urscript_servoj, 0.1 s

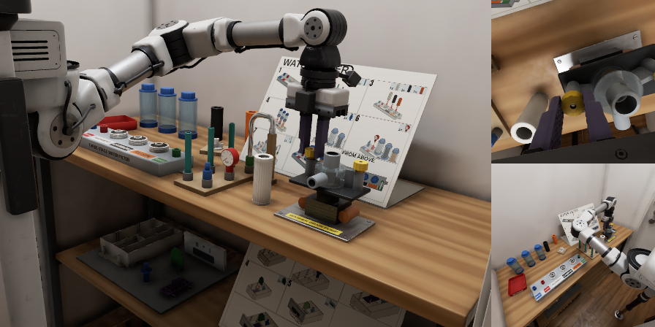R joints -13 110 79 100 69 97 95, 610 -311 126, 0 0 -100, -9 -100 0, 24. Torso joints 549. Base. Camera -127 -758 365, 73 61 -31, 65 -76 5
servoj([-0.2334, 1.9139, 1.3858, 1.7453, 1.1975, 1.6865, 1.6641])
rq_move(199)
set_torso([0.549])
set_base([0.000, 0.000, 0.0000])

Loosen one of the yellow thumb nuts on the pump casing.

servoj([-0.2405, 1.9558, 1.4175, 1.7486, 1.1696, 1.6485, 1.1535])
rq_move(222)
